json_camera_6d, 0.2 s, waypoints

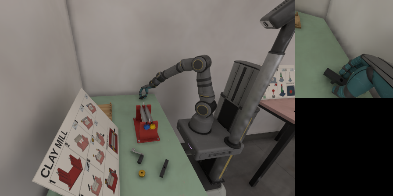R -36 -13 1087, -25 94 23, -77 -34 54, 28, tips 13 19 105, 18 60 106, 3 60 105. Base. Camera 536, 5 -87 -48
{"arm": {"position": [-0.036, -0.013, 1.087], "rotation": [-0.586, 0.044, -0.809, -0.770, -0.340, 0.539], "gripper": 0.028, "thumb": [0.013, 0.019, 0.105], "index": [0.018, 0.060, 0.106], "middle": [0.003, 0.060, 0.105]}, "base": [0.000, 0.000, 0.000]}

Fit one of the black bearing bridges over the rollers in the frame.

{"arm": {"position": [-0.036, -0.013, 1.087], "rotation": [-0.583, 0.050, -0.811, -0.775, -0.331, 0.538], "gripper": 0.017, "thumb": [0.013, 0.025, 0.105], "index": [0.018, 0.054, 0.106], "middle": [0.003, 0.055, 0.105]}, "base": [0.000, 0.001, 0.000]}
